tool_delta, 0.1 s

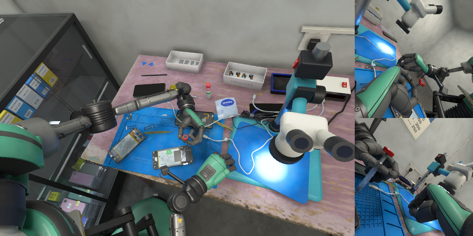R 60 645 214, 49 79 37, 56 -61 56, 0, tips 13 40 124, 22 48 125, 4 50 125, -12 51 122, -28 53 109. L -63 610 266, -46 15 -88, -89 -2 46, 0, tips 18 -37 106, 19 -53 108, 6 -46 62, -10 -43 56, -22 -42 51. Camera 694, -13 84 52, 99 15 0

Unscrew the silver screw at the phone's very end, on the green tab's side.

R500500500500500500501t501503499i501502500m500500500r500500500l500501500 L497498501500499500501t501485492i503515489m500500501r500500500l500500500
